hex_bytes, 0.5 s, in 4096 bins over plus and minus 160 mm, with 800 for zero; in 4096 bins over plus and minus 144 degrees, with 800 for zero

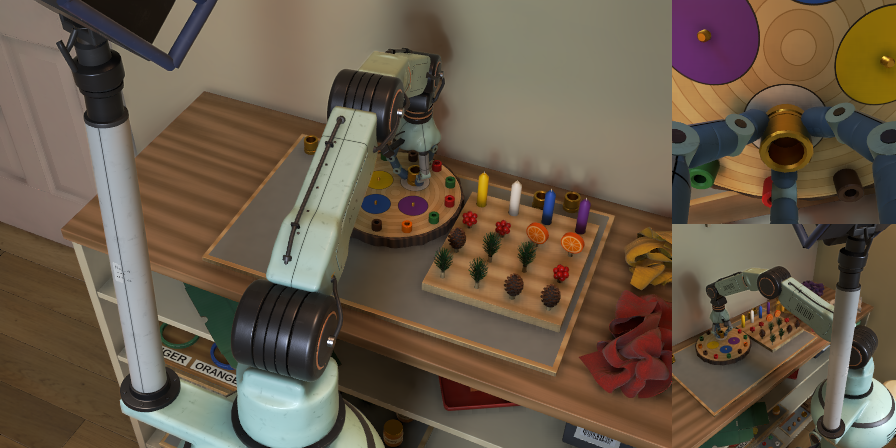R 116 1201 1443, 0 100 1, -28 -1 96, 24, tips 0 -19 146, 19 10 146, -17 10 146. Base. Camera 1258, -3 68 73, 100 4 0

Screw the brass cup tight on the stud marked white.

817800811801800B56EF7800800800800800800800800800800800800
